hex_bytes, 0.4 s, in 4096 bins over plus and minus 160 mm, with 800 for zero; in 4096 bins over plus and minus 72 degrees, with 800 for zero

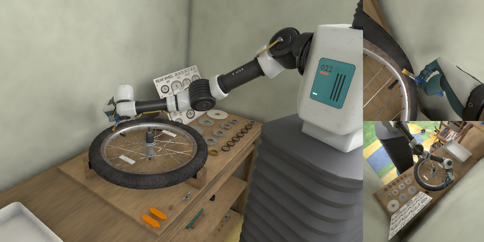R -277 541 1082, 20 82 54, -94 0 35, 9, tips 16 33 125, 23 56 126, 6 57 125, -10 43 56, -22 42 51. Base. Camera 1477, 2 45 89, 100 -4 0

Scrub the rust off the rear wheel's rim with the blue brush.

A5B86465970A80069AFFF7F47EA80280481080580881E811800800800800800800800800800
